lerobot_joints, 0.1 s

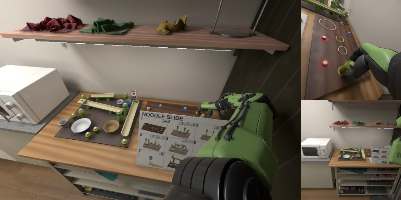R joints -51 81 39 48 86, 223 -737 84, 2 0 -100, 99 -10 2, 28, tips 14 25 124, 23 69 126, 6 67 125, -10 44 55. Torso joints 765. Base. Head -49 39. Camera 106 -65 702, 51 -58 -63, -75 -66 0
{"j1.pos": -51.4, "j2.pos": 80.9, "j3.pos": 38.9, "j4.pos": 47.6, "j5.pos": 85.8, "grip.pos": 29, "thumb_x.pos": 14.3, "thumb_y.pos": 25.3, "thumb_z.pos": 124.2, "index_x.pos": 23.2, "index_y.pos": 68.6, "index_z.pos": 125.5, "middle_x.pos": 5.7, "middle_y.pos": 67.5, "middle_z.pos": 124.8, "ring_x.pos": -10.0, "ring_y.pos": 43.7, "ring_z.pos": 55.2, "t1.pos": 765.5, "forward.pos": 0.0, "left.pos": 0.0, "turn_left.pos": 0.0, "pan.pos": -49.0, "tilt.pos": 39.2}

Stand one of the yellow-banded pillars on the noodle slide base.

{"j1.pos": -51.3, "j2.pos": 80.3, "j3.pos": 40.1, "j4.pos": 44.8, "j5.pos": 87.2, "grip.pos": 13, "thumb_x.pos": 16.2, "thumb_y.pos": 44.7, "thumb_z.pos": 119.1, "index_x.pos": 21.7, "index_y.pos": 56.5, "index_z.pos": 122.5, "middle_x.pos": 5.7, "middle_y.pos": 60.3, "middle_z.pos": 122.5, "ring_x.pos": -9.9, "ring_y.pos": 43.7, "ring_z.pos": 55.2, "t1.pos": 765.4, "forward.pos": 0.0, "left.pos": 0.0, "turn_left.pos": 0.0, "pan.pos": -49.0, "tilt.pos": 39.2}
